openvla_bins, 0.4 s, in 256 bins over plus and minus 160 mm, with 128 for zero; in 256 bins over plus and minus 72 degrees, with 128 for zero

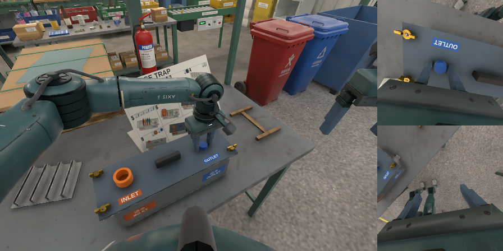R 340 6 361, 1 72 70, 100 2 -3, 96. L 47 60 574, 0 72 70, -88 33 -34, 39. Base. Camera 573, 0 -72 -69

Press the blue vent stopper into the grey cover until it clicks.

128 128 128 128 128 128 221 127 119 116 128 128 128 101 128 128 128
